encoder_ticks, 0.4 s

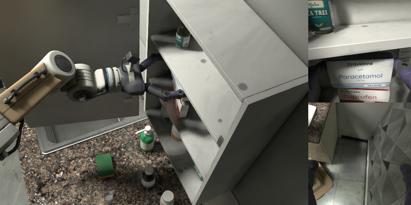R joints 11 145 -20 144 0 11 -167, 339 -295 1362, 55 40 -73, 73 -65 19, 126, tips 0 -74 146, 0 74 147. L joints 142 8 100 103 51 -38 -87, 432 707 1551, 81 57 -12, 57 -82 -1, 99, tips 0 59 147, 0 -57 147. Torso joints 751. Camera 524 226 2121, -17 55 -82, 93 35 4
2174,3697,1825,3688,2045,2169,148,126,0,-74,146,0,74,147,3669,2142,3189,3222,2628,1621,1058,99,0,59,147,0,-57,147,751

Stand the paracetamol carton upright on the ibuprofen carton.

2173,3697,1826,3688,2045,2169,148,126,0,-74,146,0,74,147,3674,2173,3184,3203,2676,1623,1015,84,0,49,148,0,-43,148,751
